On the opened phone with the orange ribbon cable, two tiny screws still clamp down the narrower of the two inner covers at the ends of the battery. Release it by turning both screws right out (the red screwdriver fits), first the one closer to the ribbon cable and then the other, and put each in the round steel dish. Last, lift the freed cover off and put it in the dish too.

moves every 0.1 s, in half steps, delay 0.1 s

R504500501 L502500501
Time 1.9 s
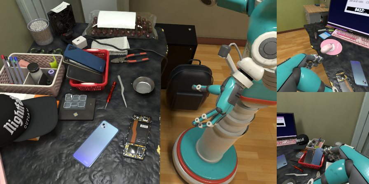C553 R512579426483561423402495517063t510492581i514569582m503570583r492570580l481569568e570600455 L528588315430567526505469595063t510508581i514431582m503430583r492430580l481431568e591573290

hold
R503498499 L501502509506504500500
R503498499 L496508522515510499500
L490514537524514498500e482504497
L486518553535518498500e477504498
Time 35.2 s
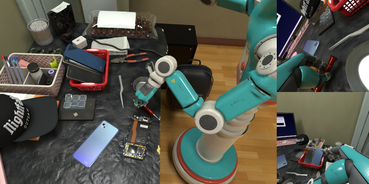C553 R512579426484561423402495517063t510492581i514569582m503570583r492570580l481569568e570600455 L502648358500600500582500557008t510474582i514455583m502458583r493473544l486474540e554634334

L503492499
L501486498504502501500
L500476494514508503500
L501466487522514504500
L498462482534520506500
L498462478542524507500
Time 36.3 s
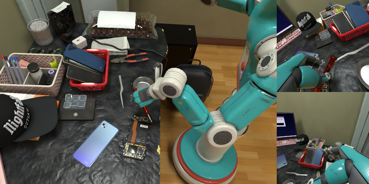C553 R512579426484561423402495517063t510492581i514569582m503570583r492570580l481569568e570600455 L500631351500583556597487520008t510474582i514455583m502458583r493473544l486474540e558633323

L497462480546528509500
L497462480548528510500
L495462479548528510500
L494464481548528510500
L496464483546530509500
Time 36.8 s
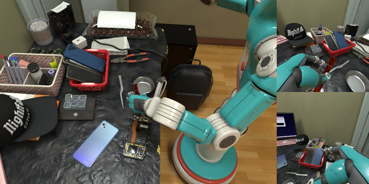C553 R512579426484561423402495517063t510492581i514569582m503570583r492570580l481569568e570600455 L498622346511555583599492492008t510474582i514455583m502458583r493473544l486474540e556631322

L496464483546530509500
L496462483546528509500
L496464483546526509500
L497468486542524507500
L498476489530518505500
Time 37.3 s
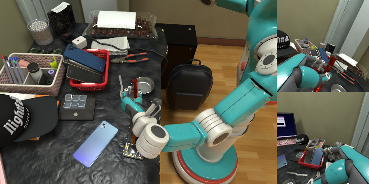C553 R512579426484561423402495517063t510492581i514569582m503570583r492570580l481569568e570600455 L497611341533515593593511465008t510474582i514455583m502458583r493473544l486474540e548624322

L500484494520512503500
L503490499
L504496501502502501500
L504498501
hold
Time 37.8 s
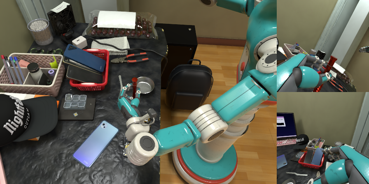C553 R512579426484561423402495517063t510492581i514569582m503570583r492570580l481569568e570600455 L496608340538508592591516461008t510474582i514455583m502458583r493473544l486474540e546622323

L504500501
R502510501e504504506 L504508501e495506502
R502526501e508514514 L504524501e496522500
R501540503e509526516 L501540503e496536499
R502550501e510536514 L502550501e497544497
R504550501e506540511 L504550501e498546499
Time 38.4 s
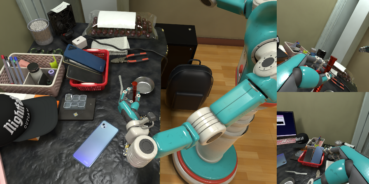C553 R512586426484561423402495517063t510492581i514569582m503570583r492570580l481569568e572605458 L496615341538508592591515461008t510474582i514455583m502458583r493473544l486474540e546629322

R504542500e502538507 L504542501500500500500e496544499
R504540500e498536506 L504538501e496542499
R504538500e498536506 L504536500e496542499
R504534500e498532506 L504532500e497542497
R504522500e494526504 L504522500e495538496
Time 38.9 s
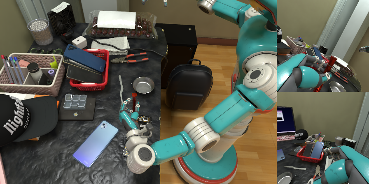C553 R512598426484561423402495517063t510492581i514569582m503570583r492570580l481569568e573615461 L496627340538508592591515461008t510474582i514455583m502458583r493473544l486474540e546642322

Re495512502 Le494520498
hold
hold
hold
hold
